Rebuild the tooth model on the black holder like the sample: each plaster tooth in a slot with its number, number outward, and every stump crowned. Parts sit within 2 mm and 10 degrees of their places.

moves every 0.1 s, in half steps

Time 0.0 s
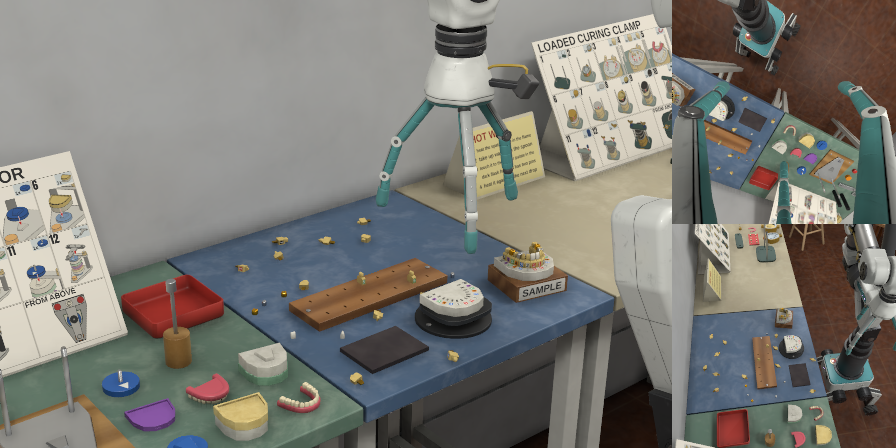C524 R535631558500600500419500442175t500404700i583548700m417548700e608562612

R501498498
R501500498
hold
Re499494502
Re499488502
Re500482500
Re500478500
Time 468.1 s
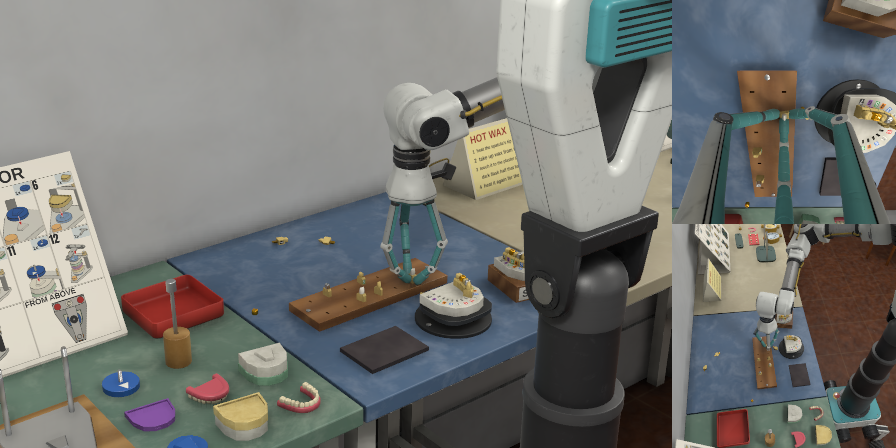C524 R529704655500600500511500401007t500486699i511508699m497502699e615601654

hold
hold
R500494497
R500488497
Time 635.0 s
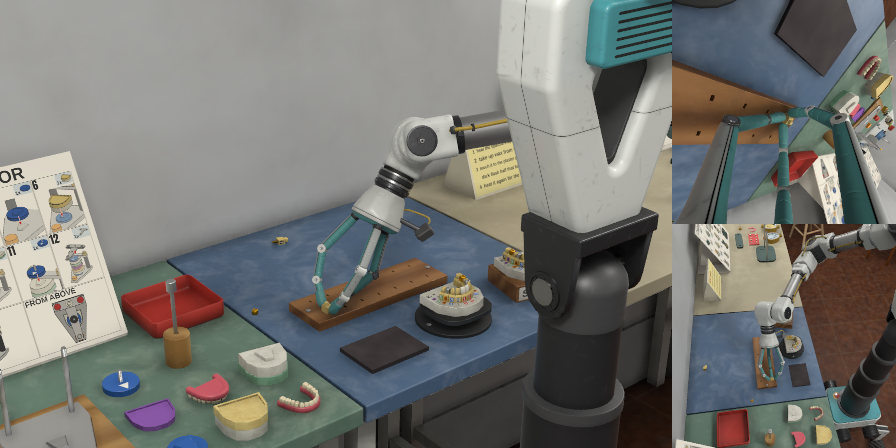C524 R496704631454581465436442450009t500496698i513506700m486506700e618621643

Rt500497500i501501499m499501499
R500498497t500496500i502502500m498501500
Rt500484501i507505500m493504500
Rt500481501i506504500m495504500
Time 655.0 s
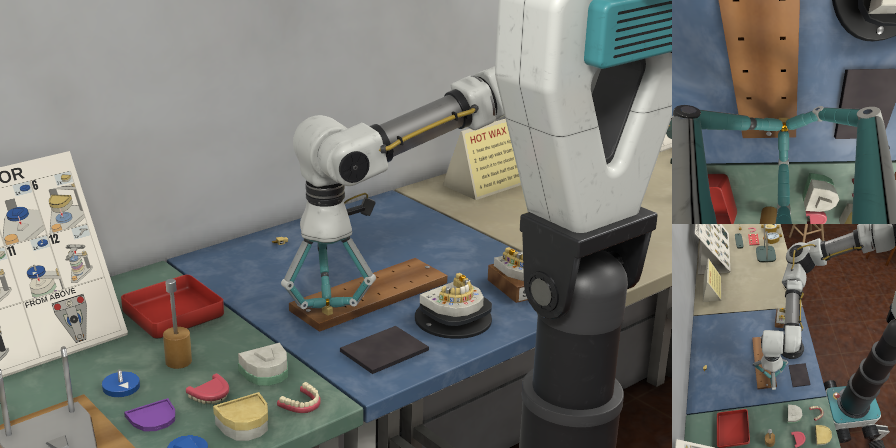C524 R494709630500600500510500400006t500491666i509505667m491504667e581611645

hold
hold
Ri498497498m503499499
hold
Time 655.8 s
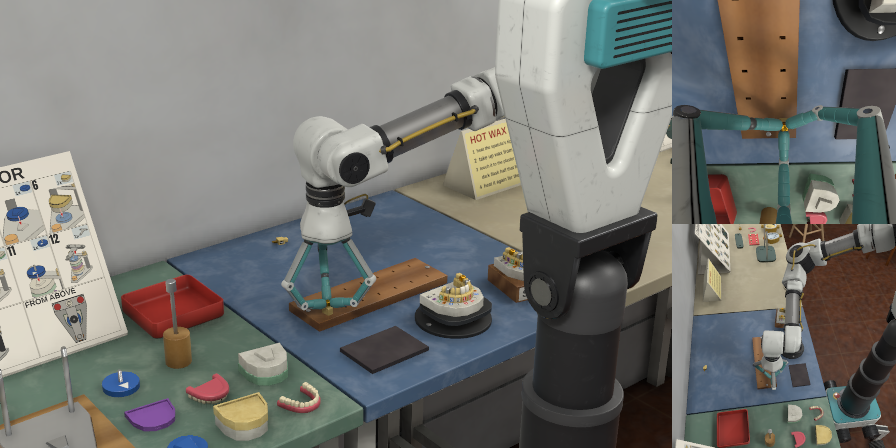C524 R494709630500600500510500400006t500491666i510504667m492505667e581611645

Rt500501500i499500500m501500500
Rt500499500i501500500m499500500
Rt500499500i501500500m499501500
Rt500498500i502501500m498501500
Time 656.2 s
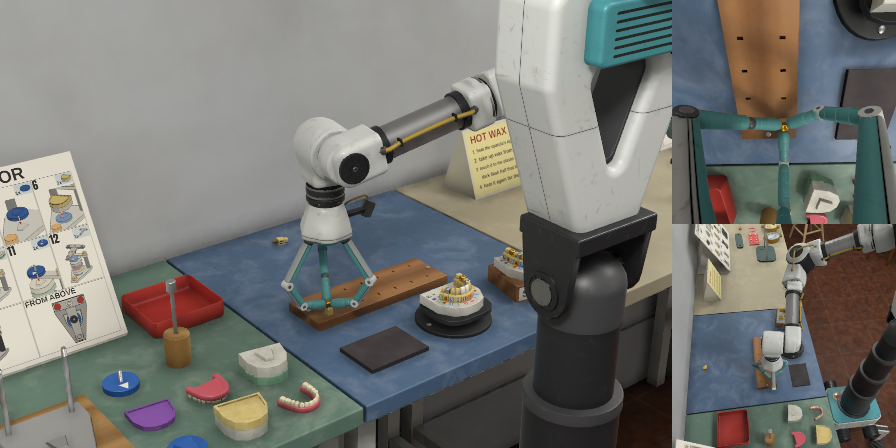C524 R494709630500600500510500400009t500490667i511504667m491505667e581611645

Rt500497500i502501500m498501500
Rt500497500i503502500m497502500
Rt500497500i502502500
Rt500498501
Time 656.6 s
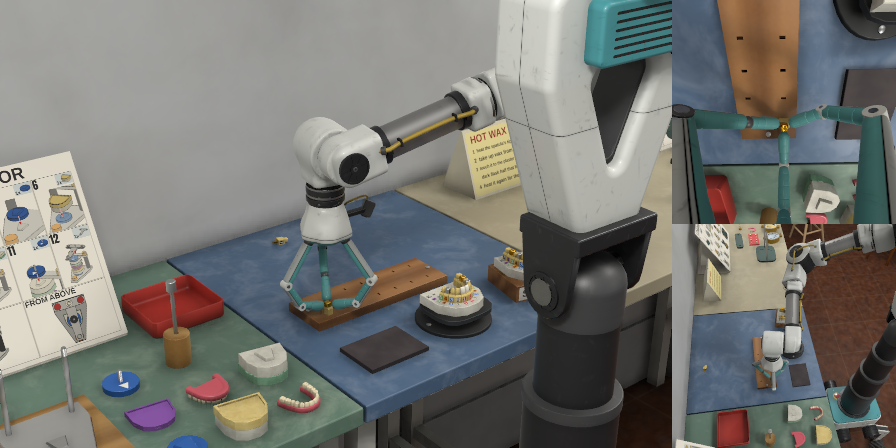C524 R494709630500600500510500400017t500486667i514507667m487507667e581611645

Ri500501500
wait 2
R501492498
R501484498
R500472500
R498464499
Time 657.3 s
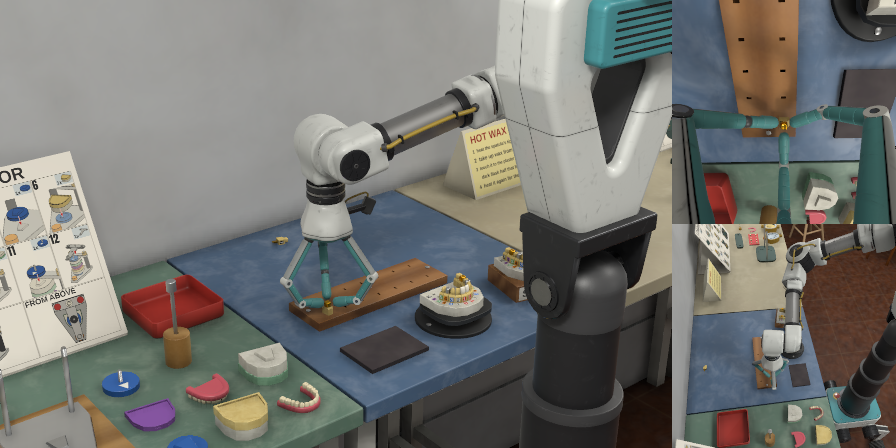C524 R494708630500600500510500400017t500485668i514507667m487507667e582610646

R500464497
R500470497
R500482497
R500490497500498500500
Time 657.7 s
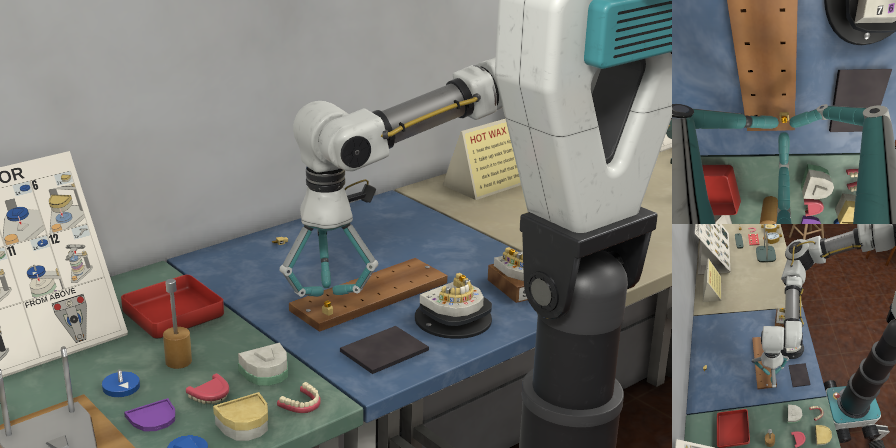C524 R494703630500600500510500400017t500485668i514507667m487507667e582608647

hold
hold
hold
Rt500497504i502502504m497502504
Rt500479519i516510519m483510519
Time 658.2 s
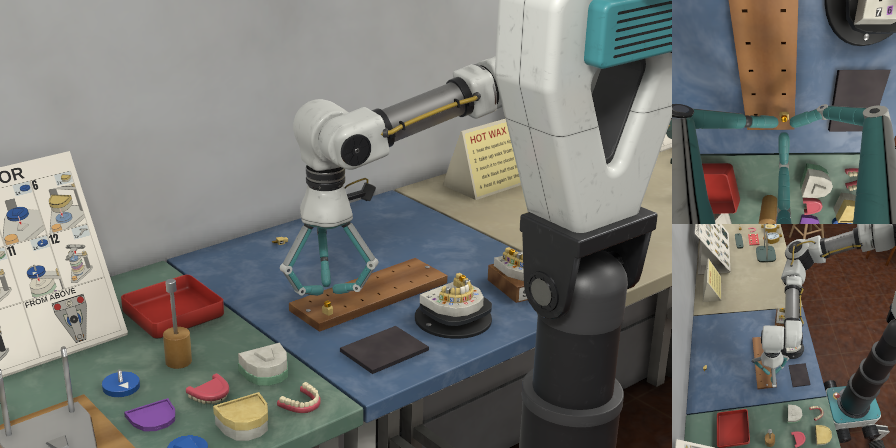C524 R494702630500600500511500401019t500484669i514508669m486508669e582608647

Rt500451530i541524531m458524531
Rt500435524i551529525m448530525
Rt500450509i542524510m458524510
Rt500476500i527515500m474515500
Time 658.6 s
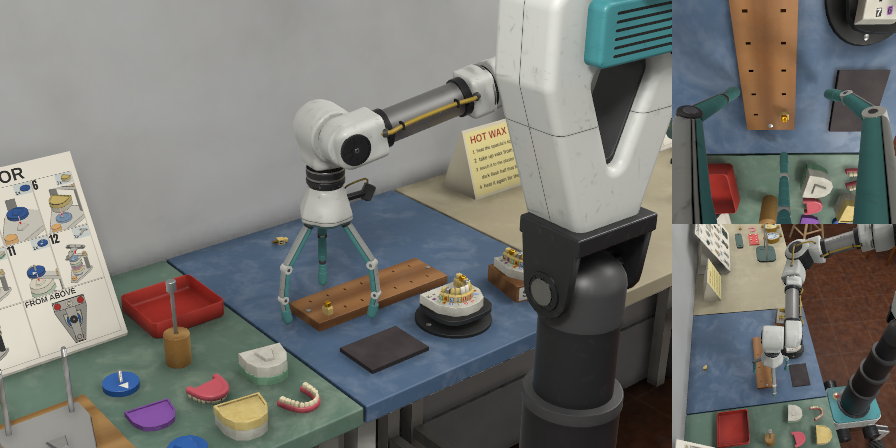C524 R494702630500600500511500401154t500412701i570541701m429541701e582608647

Rt500491498
Rt500496500i505503499m495503499
Rt500498500
R500496497501504498500t500507500i495497500m505497500
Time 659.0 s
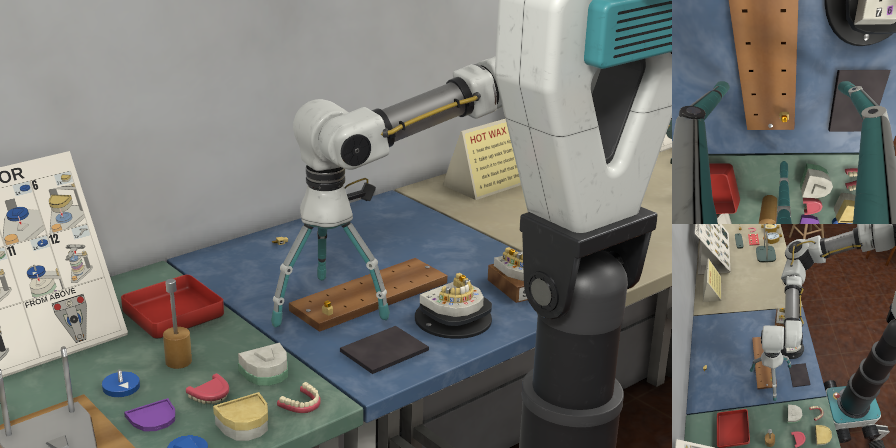C524 R494702630500600500511500401175t500404700i583548700m417548700e582608647

R500496497501508498500t500512500i490494500m509495500
R500492497500512500500t500511500i490494500m510494500
R500492497500514500500t500512500i490495500m509495500
R500490497502518501500t500511500i490495500m509495500
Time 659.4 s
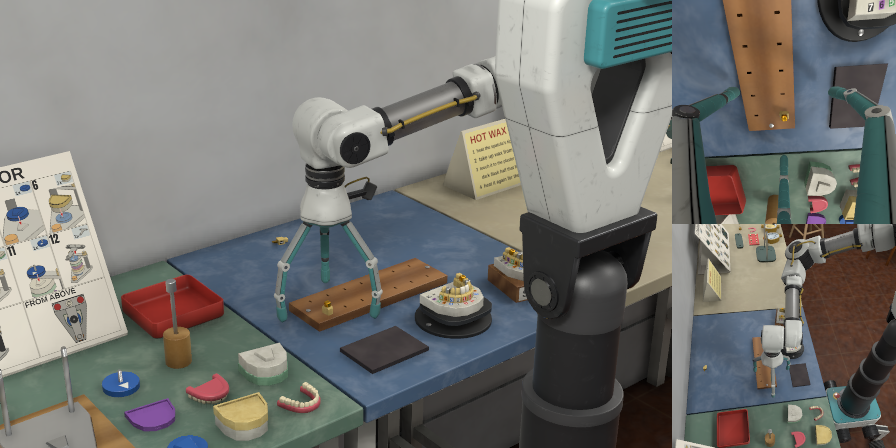C524 R494701630500600500504500400145t500422700i568540700m431540700e582608647

R501490498500522500500t500511500i490495500m509495500
R501490498500528500500t500511500i491494500m509495500
R501490498500536500500t500511500i491494500m509495500
R501490498500542500500t500511500i490494500m509495500e504502501
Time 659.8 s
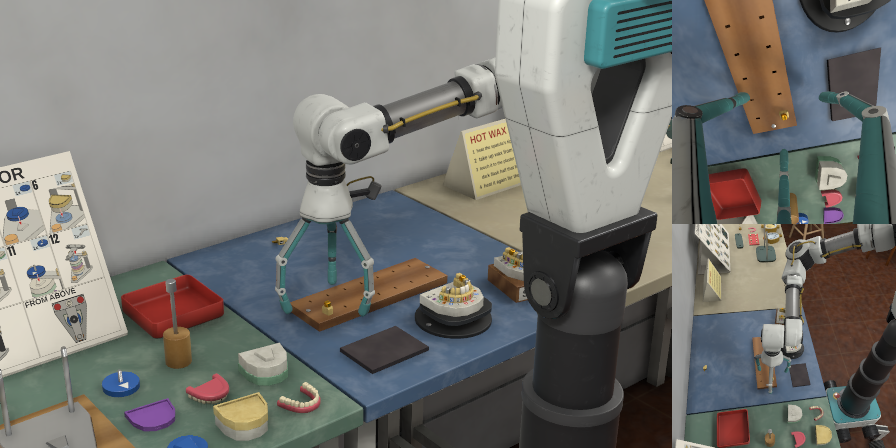C524 R495700630500600500487500401116t500437700i556532700m443533700e583609647

R501490498501546498500t500511500i490494500m509495500
R500488500501548498500t500511500i490494500m509494500
R501490498502550501500t500512500i490494500m510494500
R501490498502550501500t500512500i490494500m510494500
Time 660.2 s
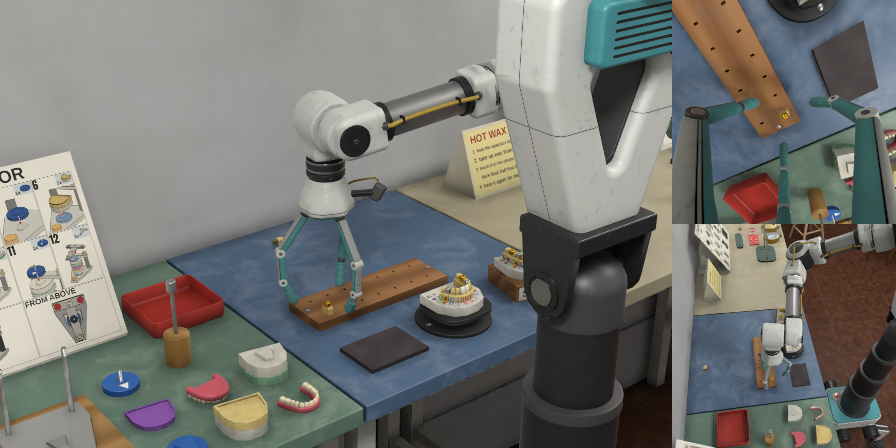C524 R495699630500600500460500408085t500453700i542524700m455526700e583610646

R501490498502550501500t500512500i490494500m510494500
R501492498500548500500t500512500i489494500m510494500
R500492497500548500500t500512500i489494500m511494500
R501494498501544498500t500513500i489494500m511494500
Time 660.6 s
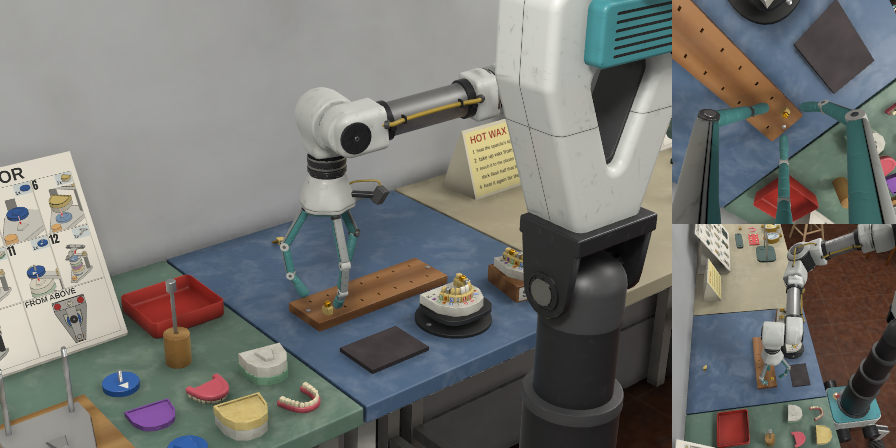C524 R495698630500600500436500423053t500469700i528516700m469518700e585612646

R501496498501538498500t500513500i489494500m511494500
R500498497500530500500t500506500i491495500m511494500
R500500497500524500500t500504500m505497500
R501502498500520500500m505497500
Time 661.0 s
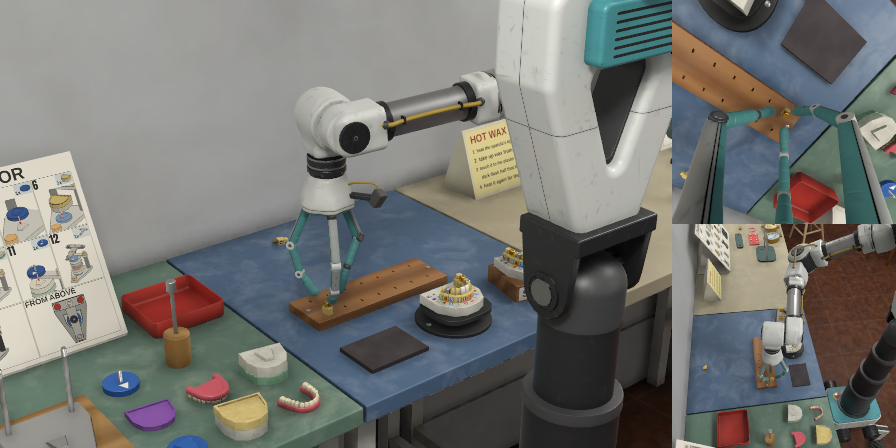C524 R495698630500600500424500435030t500479700i518510700m480512700e585614645

R501502498500518500500t500506498i495497498m505497498
Rt500500499i499500500m502499500
R500498497500508500500t500498500
hold
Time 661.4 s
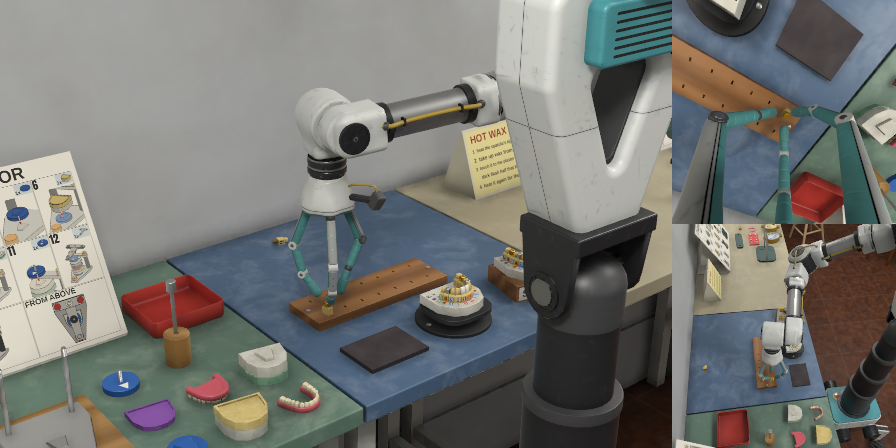C524 R495698630500600500420500441027t500480699i516510700m482510700e585615644

Ri501500500
hold
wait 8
R500510497
R500522497
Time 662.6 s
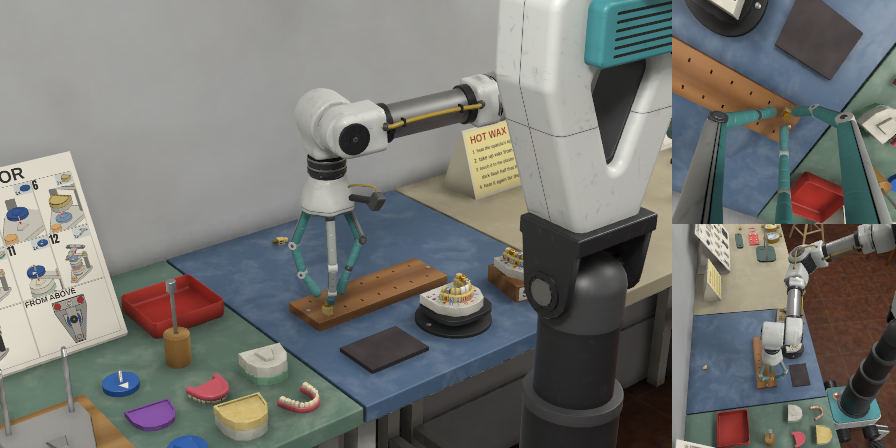C524 R495699630500600500419500441027t500480699i517510700m482510700e585615644

R501530498
R501528498
R501522498
R500514497
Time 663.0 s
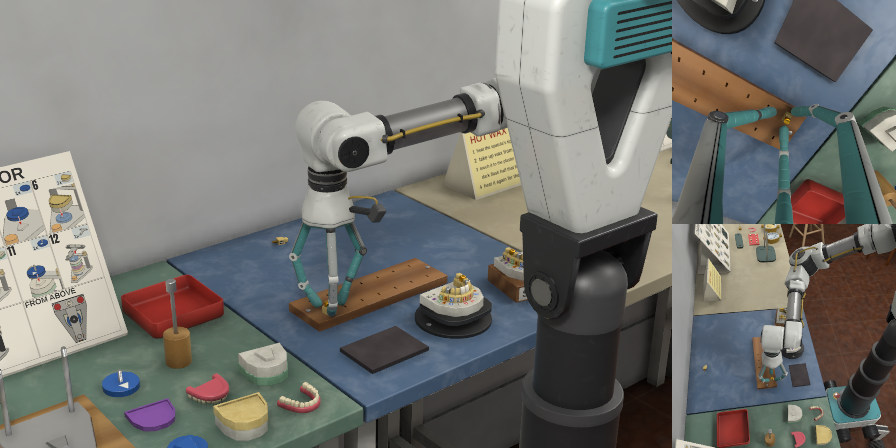C524 R495703630500600500419500441027t500480699i517510700m482510700e585617643

hold
R500502497
hold
Rt500504501i496497500m505497500
hold
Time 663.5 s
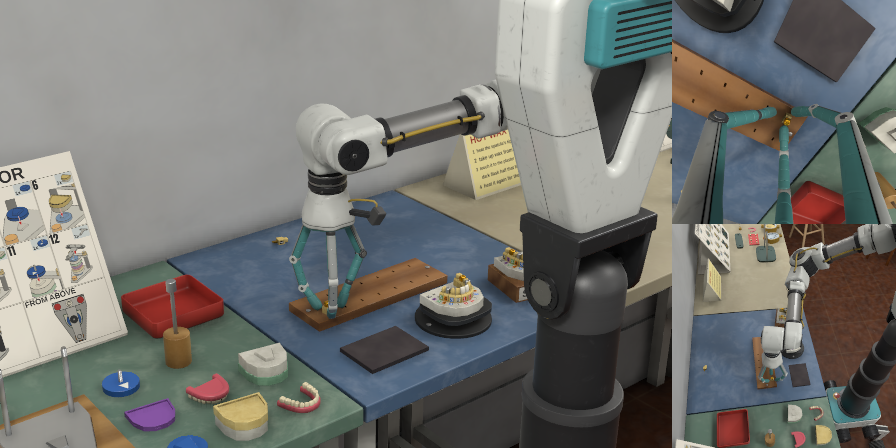C524 R495704630500600500419500441025t500481700i516509700m484509700e585617642

Rt500505500i495498500m505497500
Rt500506500i495498500m505497500
Rt500506500i499500500m501499500
Rt500506499m501500499
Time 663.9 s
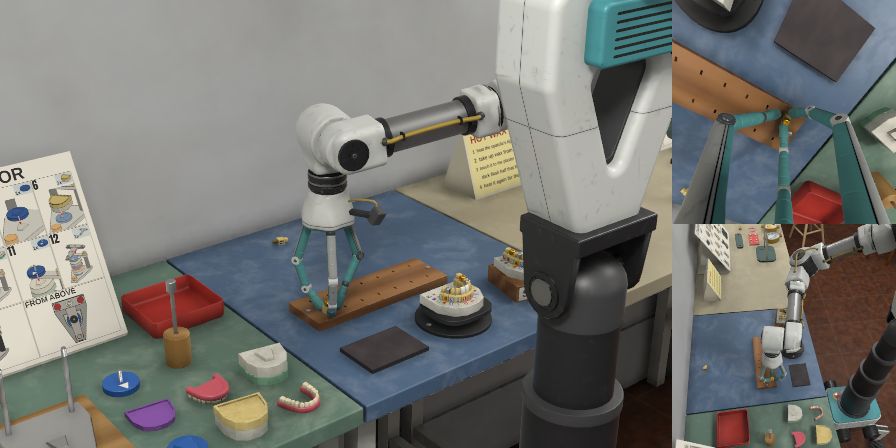C524 R495704630500600500419500441014t500489700i513507700m487507701e585617642

Rt500506499
Rt500505500
Rt500504501
Rt500501500i496498499m504498499
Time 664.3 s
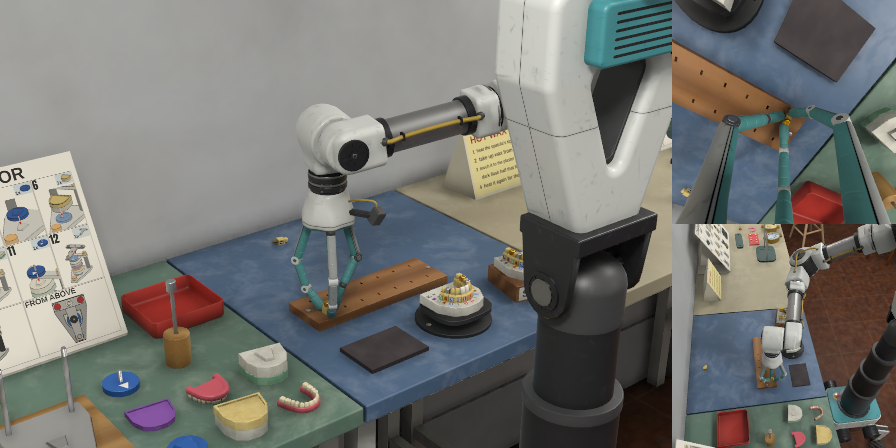C524 R495704630500600500419500441011t500495700i513508700m487507700e585617642

Rt500504497i491495497m509495497
Rt500507496i488493495m512493495
Ri489494496m511494496
Rt500505498i489496496m511496496
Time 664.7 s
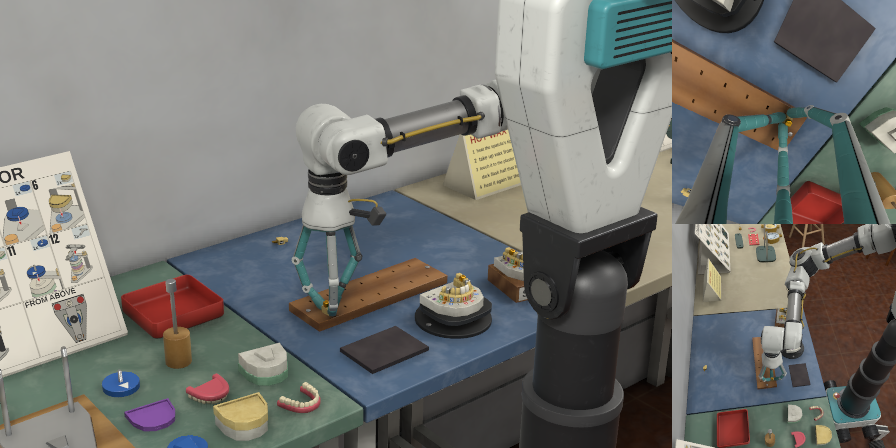C524 R495704630500600500419500441006t500497698i512505699m489505699e585617642

hold
hold
R500494497m511497497
R500490497
R500482497
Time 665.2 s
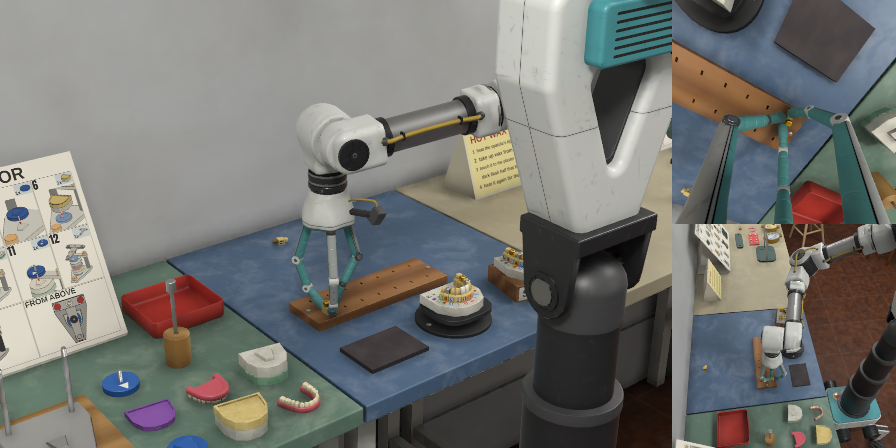C524 R495704630500600500419500441006t500497698i512505699m488505699e585617643

R501474498500498500500
R510466497500484500500
R521462498500468500500
R543462499500444497500e536462532
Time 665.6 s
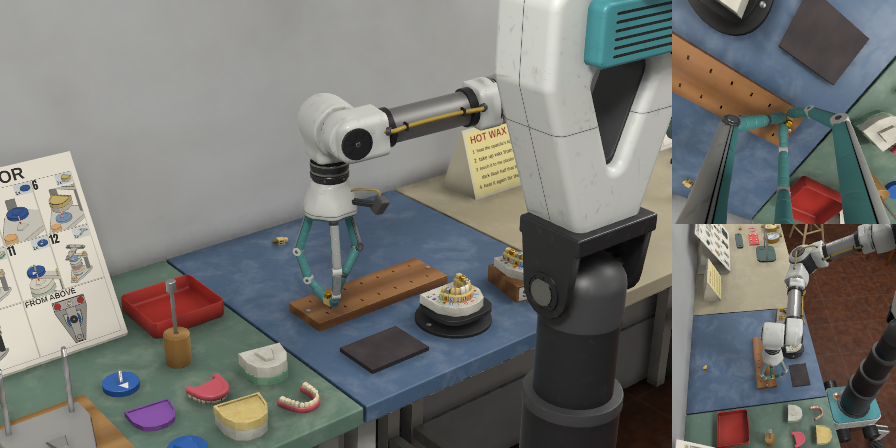C524 R497699630500600500424500435006t500497698i512505699m489505699e587615644

R563464499498422496500t500503499i488497496m512497496e550456537
R578468499497406498500e563452539
R586470499496400499500
R588474499494398498500
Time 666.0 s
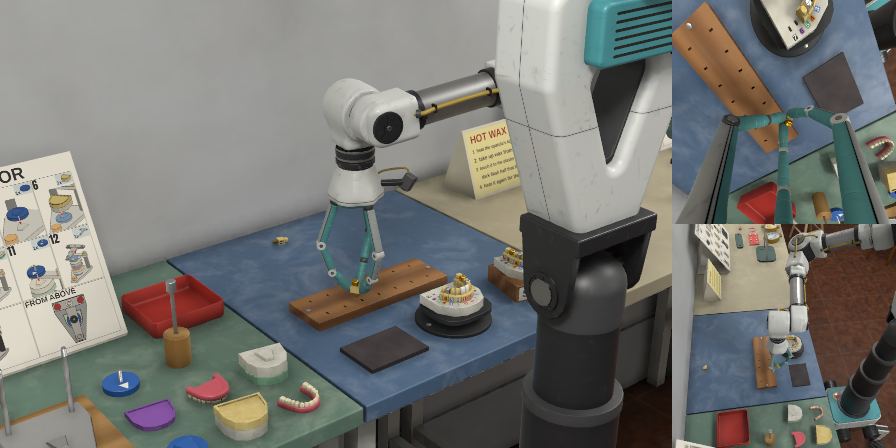C524 R508694631501600499463500407006t500497698i512506699m489505699e596608650

R590476500494396498500
R588476499494396498500
R588478499494396498500
R586480499494398498500
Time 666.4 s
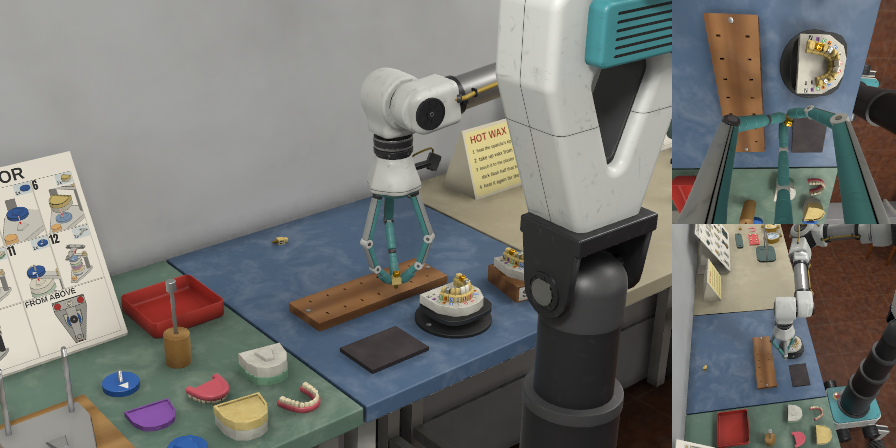C524 R521691631502600498513497401006t500497698i512506699m489505699e608601654

R583488499494402498500
R568498499496416499500t500502499m513497495
R550508497496434499500
R528508496497458500500m512497496
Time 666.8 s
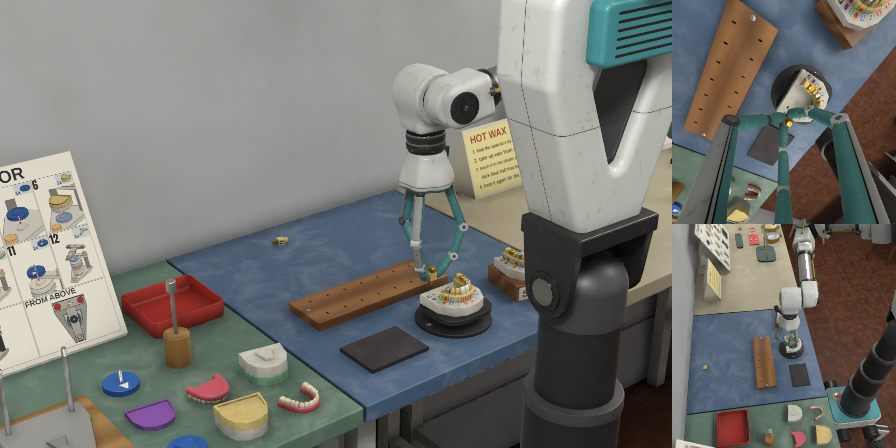C524 R535690631504600497565495424006t500497698i512505699m489505699e618596655

R512506497
Rt500502500
hold
Ri488498496
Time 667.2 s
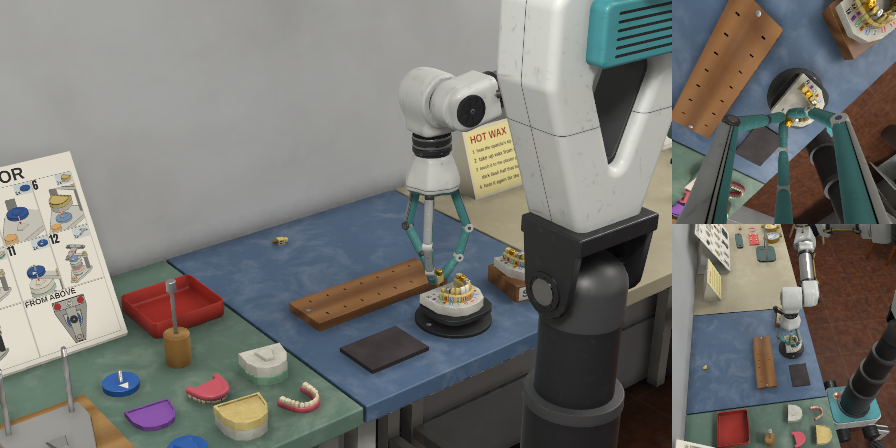C524 R537691630504600496572494431006t500496698i512505699m489505699e619596655

hold
Rm513498496
hold
hold
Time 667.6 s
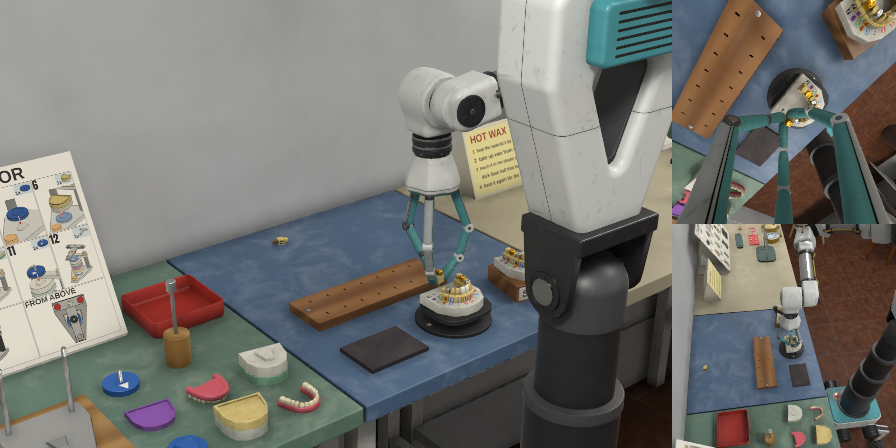C524 R537691630504600496572494431006t500497698i512506699m489505699e619596655

R498506499498500493500e485494504
R496514499497502488500
R496516499497502488500
R497514498
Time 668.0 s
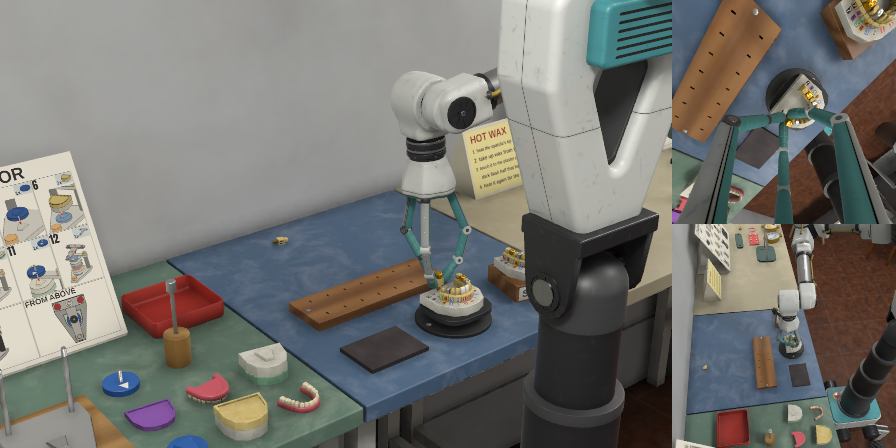C524 R537693631509599495571490430006t500497698i512506699m489506699e615596656

R501510496
R503506492
R503504492i487498496
R502504494
